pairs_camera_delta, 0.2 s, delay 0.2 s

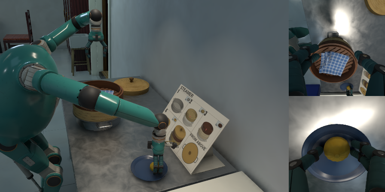R 54 320 1087, -5 91 41, 7 41 -91, 60, tips 0 -39 146, 12 38 147, -12 38 147. L -296 -254 1475, -6 91 42, 96 -7 28, 79, tips 0 48 146, 12 -47 146, -12 -47 147. Base. Camera 764, 6 -91 -42

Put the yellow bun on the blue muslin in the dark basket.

R: position x=+0 y=+1 z=+0 grip=-25 thumb thumb_x=+0 thumb_y=+10 thumb_z=-1 index index_x=+0 index_y=-9 index_z=-1 middle middle_x=+0 middle_y=-8 middle_z=-1 | L: position x=+0 y=+0 z=+0 grip=+1 thumb thumb_x=+0 thumb_y=+0 thumb_z=+0 index index_x=+0 index_y=+0 index_z=+1 middle middle_x=+0 middle_y=+0 middle_z=+0 | base forward=+0 left=+0 turn_left=+0.0
